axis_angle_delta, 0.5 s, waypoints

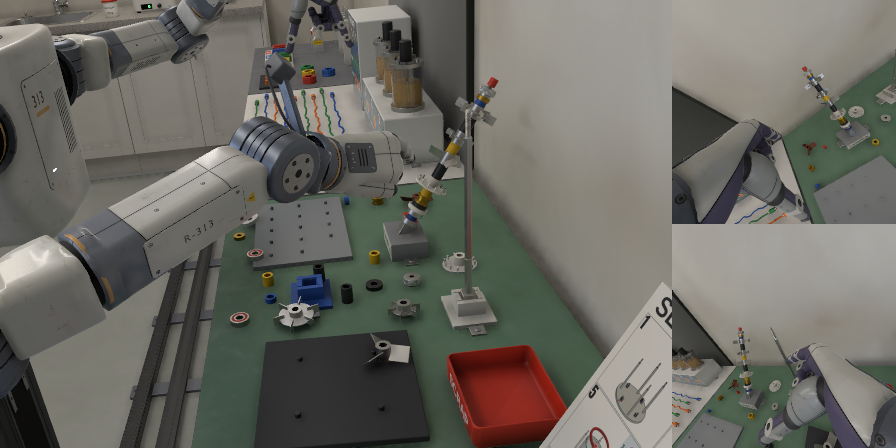R 566 -168 305, 2 86 -52, 100 1 5, 72, tips 15 -12 123, 15 105 124, 6 44 74, -10 40 66, -21 39 60. L 541 312 373, 0 0 -100, -100 0 0, 71, tips 15 12 123, 15 -104 124, 6 -44 74, -10 -40 66, -21 -39 60. Camera 491 -976 612, 3 90 -43, 99 -8 -9

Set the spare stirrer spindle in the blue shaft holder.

right position: 0.3 0.1 -0.1; rotation: 0.08 0.98 0.17 2.5; gripper: 6.8; thumb: 0.0 0.3 0.1; index: 0.0 -0.6 0.1; middle: 0.0 0.0 0.0; ring: 0.0 0.0 0.0; little: 0.0 0.0 0.0
left position: 0.3 -0.6 -0.4; rotation: -0.87 -0.20 0.45 1.1; gripper: 6.8; thumb: 0.0 -0.3 0.1; index: 0.0 0.3 0.1; middle: 0.0 0.0 0.0; ring: 0.0 0.0 0.0; little: 0.0 0.0 0.0
